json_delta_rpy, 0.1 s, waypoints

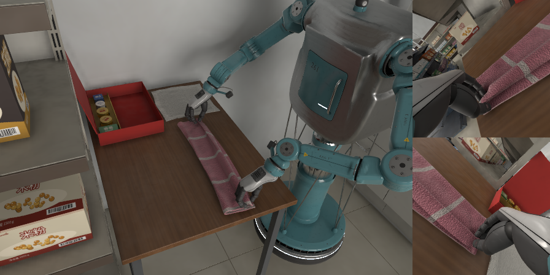R 495 -261 21, 0 -1 -100, 100 -1 0, 6, tips 15 36 124, 20 55 125, 5 59 124. L 505 199 21, 0 1 -100, -100 -1 0, 19, tips 16 -33 124, 21 -69 125, 4 -65 126. Base. Camera 929 750 827, -33 -70 -63, -92 40 4

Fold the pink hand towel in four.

{"right": {"position": {"x": -1.4, "y": 0.8, "z": -2.9}, "rotation": {"roll": 0.3, "pitch": 0.1, "yaw": 0.3}, "grip": 0.33, "thumb": {"thumb_x": 0.5, "thumb_y": -14.1, "thumb_z": 0.1}, "index": {"index_x": 1.0, "index_y": 16.7, "index_z": 0.1}, "middle": {"middle_x": 0.0, "middle_y": 10.8, "middle_z": 1.0}}, "left": {"position": {"x": -0.6, "y": 0.8, "z": -0.9}, "rotation": {"roll": -0.5, "pitch": 0.2, "yaw": -0.4}, "grip": 0.61, "thumb": {"thumb_x": -0.9, "thumb_y": 24.0, "thumb_z": -0.1}, "index": {"index_x": 0.0, "index_y": -16.5, "index_z": 0.0}, "middle": {"middle_x": 0.0, "middle_y": -19.4, "middle_z": -1.5}}, "base": {"forward": -0.5, "left": 0.2, "turn_left": 0.0}}
